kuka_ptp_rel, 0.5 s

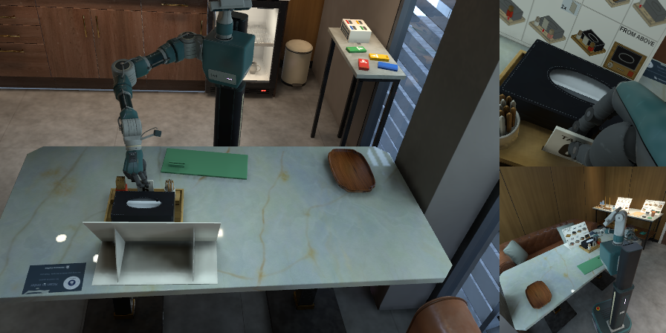R joints 81 34 -94 70 82 -39 28, 701 -80 858, -5 24 -97, 96 27 1, 0, tips 15 37 125, 24 51 126, 7 53 125, -10 43 56, -22 42 51. Torso joints 655. Base. Camera 1863 602 2065, -75 -17 -64, -30 95 9

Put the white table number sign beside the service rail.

PTP_REL {A1 0.02, A2 0.05, A3 0.00, A4 0.10, A5 -0.06, A6 0.00, A7 0.08}
GRIP(15.0)
SET_thumb({thumb_x -0.8, thumb_y -10.3, thumb_z 0.7})
SET_index({index_x 0.7, index_y 12.7, index_z 0.4})
SET_middle({middle_x 0.0, middle_y 8.7, middle_z 0.4})
SET_ring({ring_x 0.4, ring_y -0.5, ring_z 1.7})
SET_little({little_x -0.4, little_y -1.0, little_z 1.1})
